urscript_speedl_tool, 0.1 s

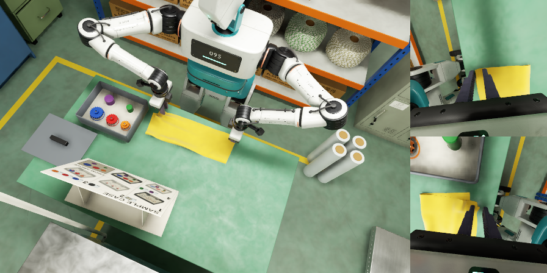R -102 1149 662, 3 100 7, 37 -7 92, 22. L 229 1148 528, 4 99 10, -37 11 -92, 22. Base. Camera 1171, 7 91 42, 100 -8 0

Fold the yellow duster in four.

speedl(in_tool([-0.005, 0.038, -0.065, -0.08, 0.05, 0.01]), a=5) # right
rq_move(211) # right
speedl(in_tool([0.004, -0.042, -0.056, 0.15, -0.03, 0.00]), a=5) # left
rq_move(211) # left
set_base([0.000, 0.000, 0.00])
